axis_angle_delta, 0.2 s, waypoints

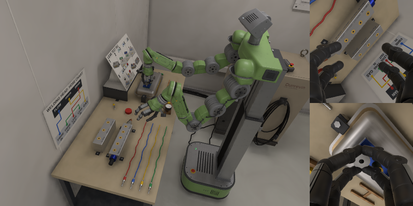R 659 -82 139, 0 0 -100, 69 -72 0, 0, tips 19 -4 145, 18 6 145, -18 7 146, -18 -6 146. L 561 395 251, 60 24 -76, 51 62 60, 64, tips 18 40 147, 18 -40 147, -18 -39 146, -18 39 146. Base. Camera 345 1250 1136, 13 -74 -66, -97 -23 7

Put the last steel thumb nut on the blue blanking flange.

right position: 0.1 0.0 -0.2; rotation: 0.27 -0.95 0.15 0.1; gripper: 0.0; thumb: -0.1 0.6 -0.3; index: 0.0 -1.0 -0.5; middle: 0.0 -1.3 -0.6; ring: 0.0 1.4 -0.6
left position: 0.0 0.0 0.0; gripper: 6.4; thumb: 0.0 0.0 0.0; index: 0.0 0.0 0.0; middle: 0.0 0.0 0.0; ring: 0.0 0.0 0.0
base: 0.0 0.0 0.0
